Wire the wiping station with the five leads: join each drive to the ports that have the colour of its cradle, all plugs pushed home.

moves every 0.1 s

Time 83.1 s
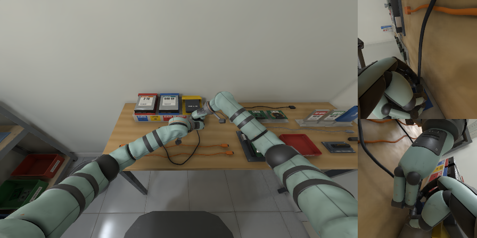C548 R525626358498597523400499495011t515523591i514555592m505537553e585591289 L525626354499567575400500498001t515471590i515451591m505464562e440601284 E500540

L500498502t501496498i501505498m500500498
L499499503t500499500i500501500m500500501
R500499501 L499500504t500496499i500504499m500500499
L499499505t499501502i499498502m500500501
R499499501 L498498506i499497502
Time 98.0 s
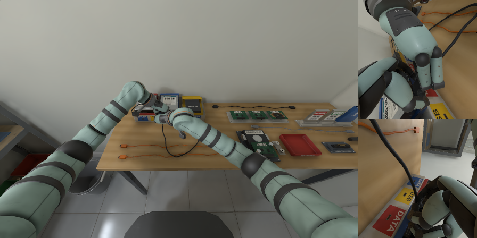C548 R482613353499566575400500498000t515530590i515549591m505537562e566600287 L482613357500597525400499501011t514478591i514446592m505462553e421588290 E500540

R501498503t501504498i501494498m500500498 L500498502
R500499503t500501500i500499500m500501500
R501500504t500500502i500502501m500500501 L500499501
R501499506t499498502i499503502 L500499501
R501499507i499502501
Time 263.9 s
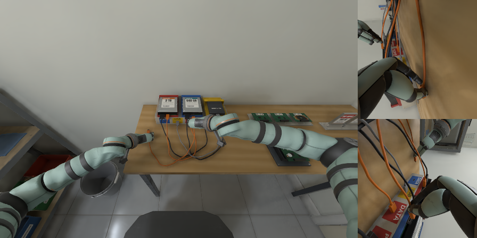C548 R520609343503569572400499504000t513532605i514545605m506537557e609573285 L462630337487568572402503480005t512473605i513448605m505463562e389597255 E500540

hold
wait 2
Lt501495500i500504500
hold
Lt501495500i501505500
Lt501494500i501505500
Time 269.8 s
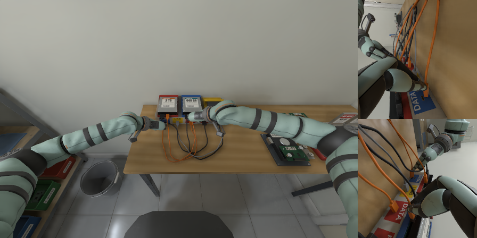C548 R519610349499580560400496504000t514532605i514545606m506537557e607567290 L481623348513574566401506513000t515463606i514457605m505462553e396581279 E500540

Rt499508497i501492497m500500499 Lt499489496i502511496m500500501
Rt499509497i501491497m500500498
Lm501500500
Rm500500498
Rm500500498 Lm500500499
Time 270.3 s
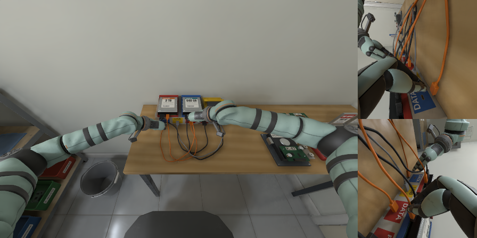C548 R519610349499580560400496504000t514532605i514545606m506537555e607566289 L481623349513574566401506513000t514465606i514457605m506462553e396581279 E500540

hold
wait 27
R501499502
R501499504
R501499505
R502500506
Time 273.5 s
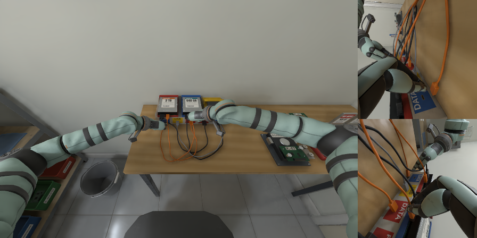C548 R519610350499580559400496504000t514532605i514545606m506537553e606566290 L481623349513574566401506513000t514465606i514457605m505462553e396581279 E500540

R502501508
R502501508
R503501507
hold
R502501508
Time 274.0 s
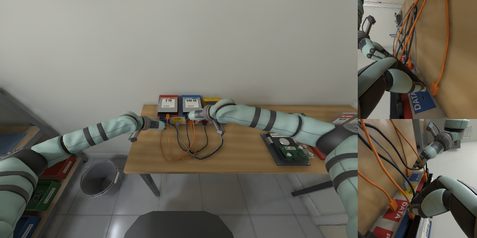C548 R519610351499581559400496504000t514531605i514544605m506537553e606566291 L481623349513574566401506513000t514465606i514457605m505462553e397581280 E500540

R501501507
R501500504
R501500501
R501500499
R500499497
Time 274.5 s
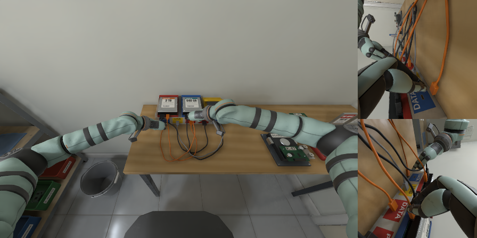C548 R519610350499580559400496504000t514531605i514544605m506537553e606566290 L481623349513574566401506513000t514465606i514457605m505462553e397581279 E500540

hold
hold
hold
Rt500507498i501495498m500500501
Rt500506498m500500502
Rm500500503
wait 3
Ri501496499m500499501
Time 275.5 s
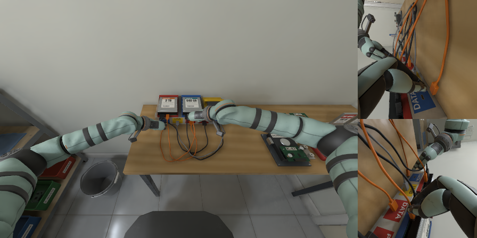C548 R519610349500580560400496505000t513531605i514544605m506537556e606566289 L481623348513574566401506513000t514465606i514457605m505462553e396581279 E500540

Rt500502499i500501500m500499503
Rt500497500i499506500m500500505
Rt500495500i499508500m500500505
Rt500495500
hold
hold
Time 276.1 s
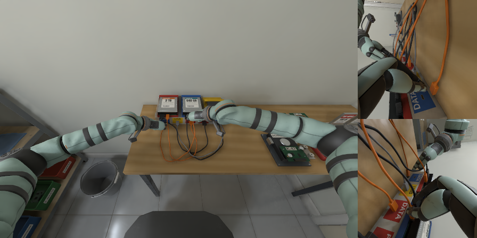C548 R519610349500580560400496505005t513526605i513551605m506537562e606566289 L481623348513574566401506513000t514465606i514457605m505462553e396581279 E500540

hold
R500498498
R500497496i499501500
R500494494
R500488491
R502480488
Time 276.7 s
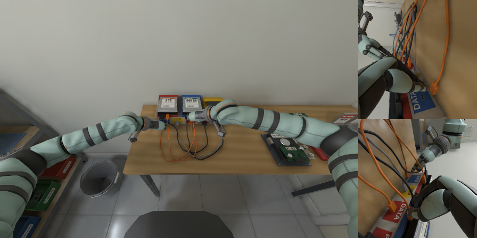C548 R519608347500580560400496505006t513526605i513552605m506537562e608565288 L481623348513574566401506513000t514465606i514457605m505462553e396581279 E500540

R504473485
R507471485
R508476487
R507484491
hold
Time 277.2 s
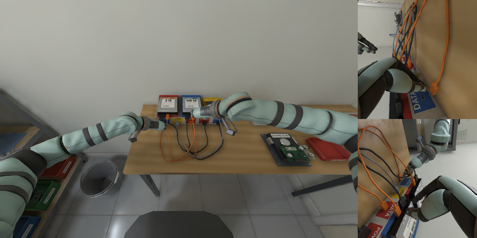C548 R523595340500580560400496505006t513526605i513552605m506537562e613557286 L481623348513574566401506513000t514465606i514457605m505462553e396581279 E500540

R501498498
R500499499
hold
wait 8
L500499497
L499499495t499491497i501508497m500500501
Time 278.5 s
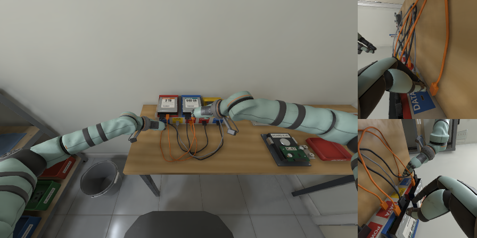C548 R523595340500580560400496505006t513526605i513552605m506537562e613557285 L481623348513574566401506513000t514465606i514457605m505462553e396581279 E500540

L498498493t499500499i500499500m500500505
L497498491501501500500t499507499i499492500m500501509
L497500490504503500500t499508499i499490500
L496501490506505500500m500500506
L496500492507505501500m500500502
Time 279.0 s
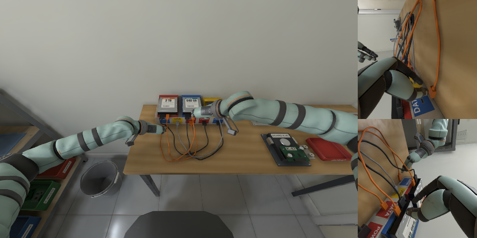C548 R523595340500580560400496505006t513526605i513552605m506537562e613557285 L479624344517570570402505519004t513473605i513449605m505463563e393582275 E500540

L497500494506504501500
hold
L500499498501501500500
hold
hold
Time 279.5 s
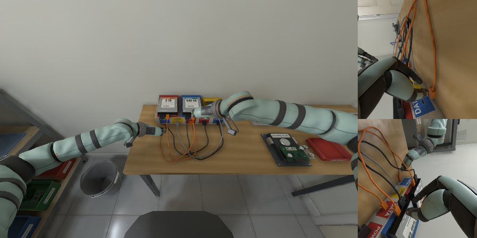C548 R523595340500580560400496505006t513526605i513552605m506537562e613557285 L479624343518567572402503522006t512474605i513448605m505463563e392582274 E500540

L501501501
L502505503
L503508505
L502510506500499500500
L502508505
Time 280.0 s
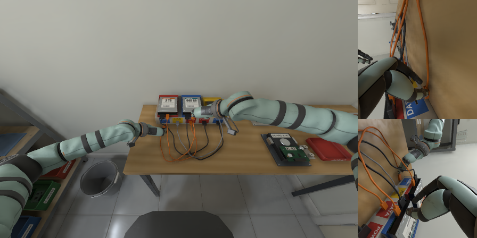C548 R523595340500580560400496505006t513526605i513552605m506537562e613557285 L480628346518567572402504521006t512474605i513448605m505463563e394583275 E500540

L501506503
L501503502
L501500501
Lt501500500
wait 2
Lt501494500i500504500
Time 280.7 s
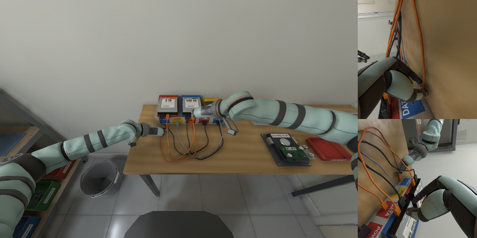C548 R523595340500580560400496505006t513526605i513552605m506537562e613557286 L480630347518567572402503521005t512474605i513448605m505463563e395584276 E500540

L501499499
Lt501494500i500504500
Lt501494500i500505500
Lt501494500i501505500
Lt501494500i501506500
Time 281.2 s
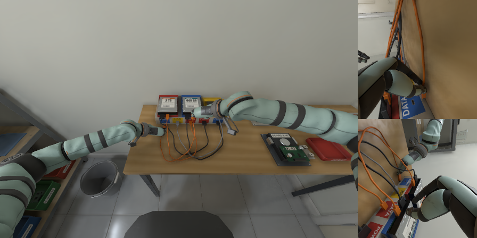C548 R523595340500580560400496505006t513526605i513552605m506537562e613557286 L480630347518567572402504521000t512467605i513452606m505463563e395584276 E500540

Lt501493499i501502499
Lt501493498i501507498m500500499
Lt501489496i502511496m500500497
Lt501489496i502513496
Li502513496m500500497
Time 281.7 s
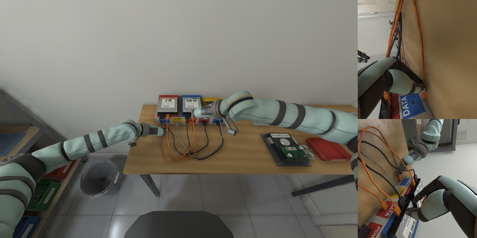C548 R523595340500580560400496505006t513526605i513552605m506537562e613557286 L480630347518567572402504521000t512465605i514452606m505463560e395584276 E500540

L499498499m500500497
L499496498
L500494497500499501500t501490497i502511497m500500497
L502492495500497501500t501492498i501508498
L504490494500495501500
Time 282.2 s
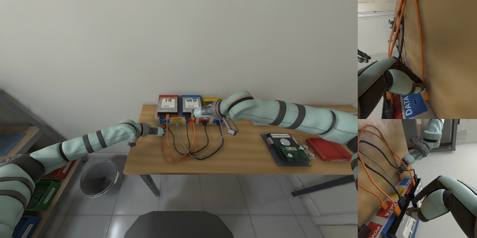C548 R523595340500580560400496505006t513526605i513552605m506537562e613556285 L480628346516567572402503519000t512466606i514454606m505463556e395585275 E500540

L505489494500493502500
L505488495500491502500m500500501
L504490496499492501500
L503493497500494501500
L502495497
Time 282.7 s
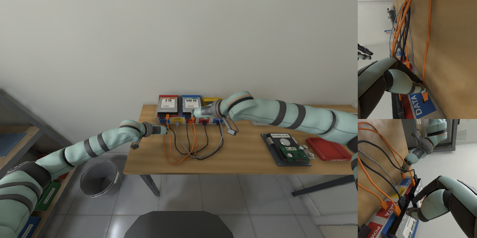C548 R523595340500580560400496505006t513526605i513552605m506537562e613557285 L482623344504568573400500506000t512466606i513454606m505463557e398591273 E500540

L500497498500499500500
L500498499
hold
hold
hold
L500499501502502499500
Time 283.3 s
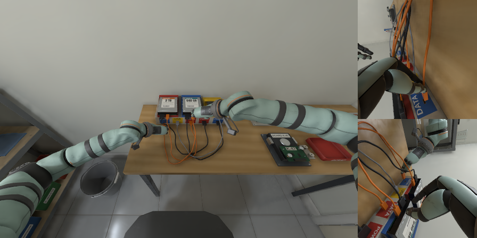C548 R523595340500580560400496505006t513526605i513552605m506537562e613557285 L482623344503568573400500505000t512466606i513454606m505463557e398591273 E500540

L499499502504504497500
L498500503504504496500
L498500503504504497500
L499499502503503498500
hold
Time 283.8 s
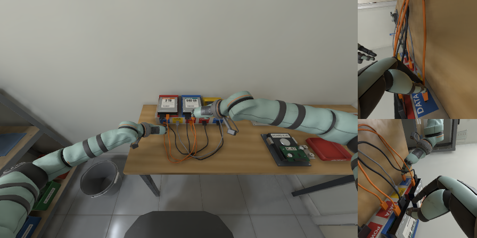C548 R523595340500580560400496505006t513526605i513552605m506537562e613557285 L482623346512563577401505512000t512466606i513454606m505463557e396590272 E500540

hold
hold
hold
L500498500500501501500
L500498501
L500499501
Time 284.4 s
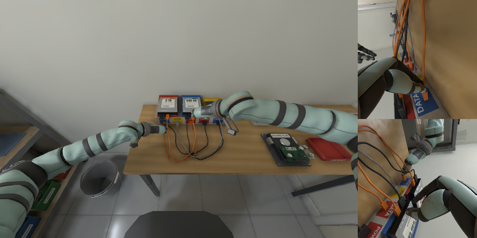C548 R523595340500580560400496505006t513526605i513552605m506537562e613557286 L482623346512563577401504513000t512466606i513454606m505463557e396588273 E500540

L500499501
L500498502t501490497i501508497
L500498502i502509497
L500499502t501489497i502510497m500500499
L500499502t501489496i502512496
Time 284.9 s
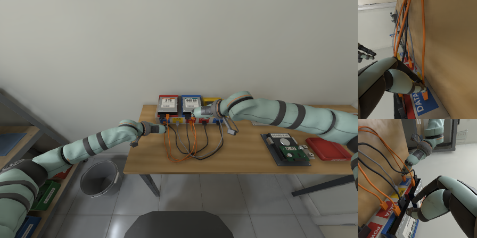C548 R523595340500580560400496505006t513526605i513552605m506537562e613557286 L482623347512563577401504513000t513465606i514453606m505463556e396588274 E500540

Lt501488496m500500498
Lt501487496i502513496m500500498
hold
L501499502m500499498
L500499504
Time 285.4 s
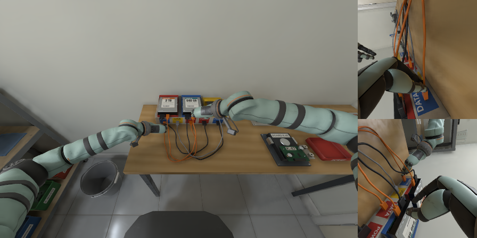C548 R523595341500580560400496505006t513526605i513552605m506537562e613557286 L482623347512563577401504513000t514466606i516454606m505463554e396588274 E500540

L499499506t500486495i500513495
L499499506
L500500507
L500500509
L500500508t500487496
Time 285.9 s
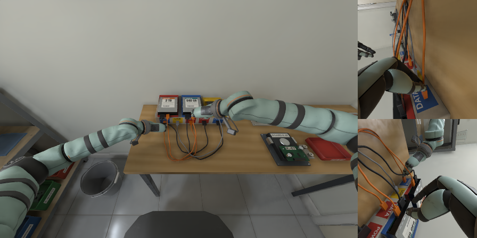C548 R523595341500580560400496505006t513526605i513552605m506537562e613557287 L481623350513563577401504513000t514464605i514455606m505462553e396587276 E500540

L499500508
L499501508
L500500508
L501500508
L501500505
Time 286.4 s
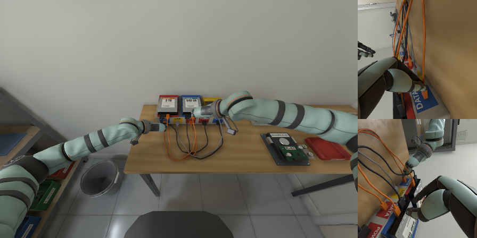C548 R523595341500580560400496505006t513526605i513552605m506537562e613557287 L481623350513563577401504513000t514464606i514455606m505462553e396586277 E500540

L501499502
L502499500
L502499498
hold
hold
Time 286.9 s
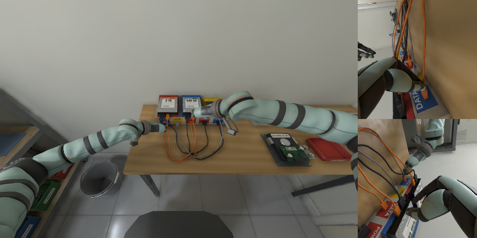C548 R523595340500580560400496505006t513526605i513552605m506537562e613557286 L481623348512563577401504513000t514464606i514456606m505462553e396587274 E500540

Li502511496
Lt499493498i501507498m500501502
Lt499502499i500498499m500500505
Lt499509499i499493500m500502507
Lt498510499i499491500m500501507
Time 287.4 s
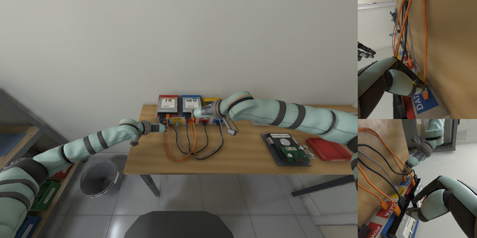C548 R523595340500580560400496505006t513526605i513552605m506537562e613557286 L482623348512563577401504513000t514468605i513453605m505464559e396587274 E500540

Lt498510498i499491500m500500506
Lt499505499i500496500
Lt500501500i500499500m500499503
L501498498
L501498497
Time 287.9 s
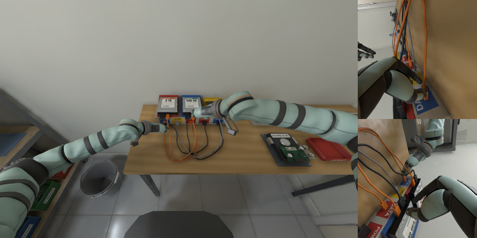C548 R523595340500580560400496505006t513526605i513552605m506537562e613557285 L482623348512563577401504513006t513474604i513447605m505463564e396587274 E500540

L500497494
L498496490
L496496486m500500499
L493495482
L488493479
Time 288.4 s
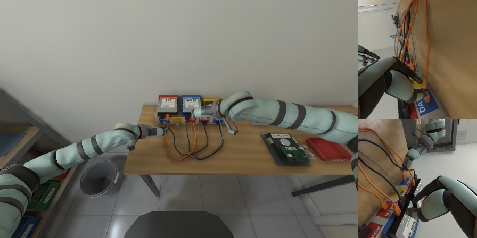C548 R523595340499580560400496505006t513526605i513552605m506537562e613557285 L479622341512563577401504513006t513474604i513447605m505463564e393588270 E500540

L480492482m500500499
L473490487
L472483491
L476475494
L484466497
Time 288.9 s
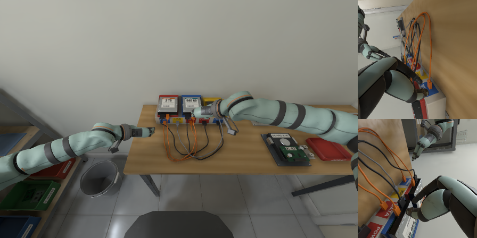C548 R523595340500580560400496505006t513526605i513552605m506537562e614557286 L466612336512563577401504513006t513474604i513448605m505463563e381576263 E500540

L490461498
L494466499
L497475499
L498486499
hold
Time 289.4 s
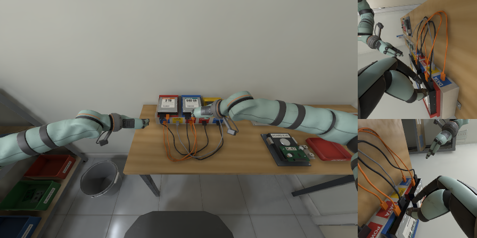C548 R523595340500580560400496505006t513526605i513552605m506537562e613557286 L463599335512563577401504513006t513474604i513448605m505463563e377564262 E500540

hold
hold
R505498497t500495500i500505500 L502498498499500500500t500506500i500494500
R512498494500499499500t500489500i500511500 L505496496497499500500t500511500i500489500
R524497490 L508494493495497501500
R534497486499499499500 L511492491492496502500
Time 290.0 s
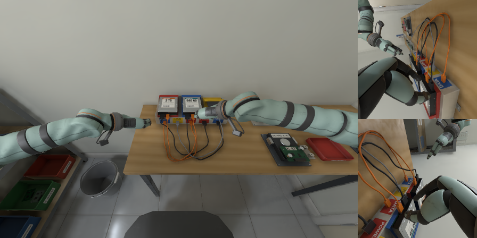C548 R529595338500580560400497504018t513518605i513561605m506537562e618554281 L465599334510566574401504510019t513482605i513439605m505463563e378563263 E500540

R542497483499498499500 L515490489490496503500
R547496481499497498500i500501500 L516489488489495503500
R544496482498498498500 L514490489489495502500
R537497485498498499500 L512492490491496502500
R526498490 L508494493494497501500
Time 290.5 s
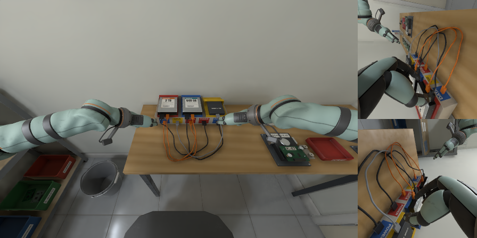C548 R549594330500581558400499500022t513515605i513563605m506537562e630543262 L471595329502579562400501502022t513485604i513437605m505463563e382561272 E500540

R515498494500499499500 L504496496496498501500
R506498496 L501497498
hold
R500499499
hold
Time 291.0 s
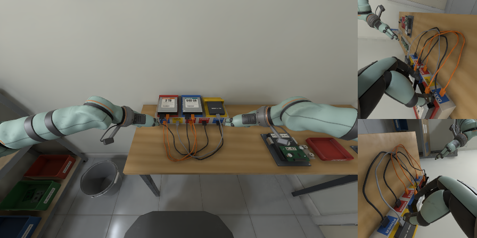C548 R556594328499582558400500499022t513515605i513563605m506537562e632541257 L473594327499582558400500499022t513485604i513437605m505463563e384560274 E500540

hold
hold
R499498499
hold
hold
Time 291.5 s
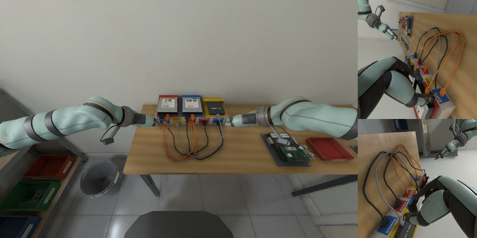C548 R556594328499582558400500499022t513515605i513563605m506537562e632541257 L473594327500582558400500500022t513485604i513437605m505463563e384560274 E500540

done
